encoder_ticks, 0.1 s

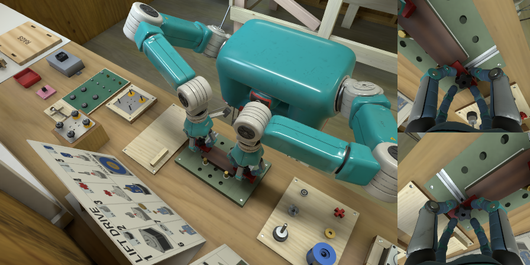R joints 132 45 -98 102 125 -76 65, 420 -68 64, -1 -1 -100, 99 16 -2, 40, tips 0 -27 123, 27 0 123, 0 27 123, -26 0 123. L joints 110 49 -71 106 -71 94 -89, 421 97 64, 0 -1 -100, -99 -14 0, 40, tips 0 27 123, 26 0 123, 0 -27 123, -27 0 123. Torso joints 231. Base. Camera 768 258 735, -44 -42 -79, -61 79 -7
3546,2564,935,3209,3469,1179,2788,40,0,-27,123,27,0,123,0,27,123,-26,0,123,3302,2608,1244,3259,1246,3114,1032,40,0,27,123,26,0,123,0,-27,123,-27,0,123,231,0,0,2048

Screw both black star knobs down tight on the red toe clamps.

3499,2565,996,3208,3430,1140,2474,41,0,-27,123,27,0,123,0,28,123,-26,0,123,3332,2615,1202,3258,1263,3086,1357,40,0,26,123,26,0,123,0,-27,123,-26,0,123,231,0,0,2048
